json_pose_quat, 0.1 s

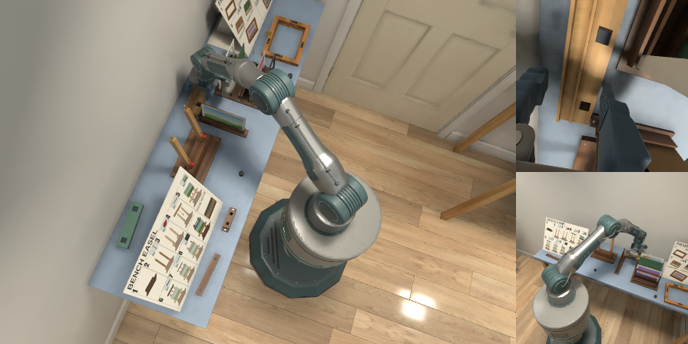R 461 -531 38, -1 0 -100, -92 38 1, 78. Base. Camera 428 329 1525, -10 -33 -94, -99 5 9
{"arm": {"position": [0.461, -0.531, 0.038], "rotation": [0.002, 0.556, -0.831, -0.004], "gripper": 0.078}, "base": [0.000, 0.000, 0.000]}

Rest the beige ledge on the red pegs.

{"arm": {"position": [0.461, -0.531, 0.019], "rotation": [0.000, 0.557, -0.831, 0.000]}}
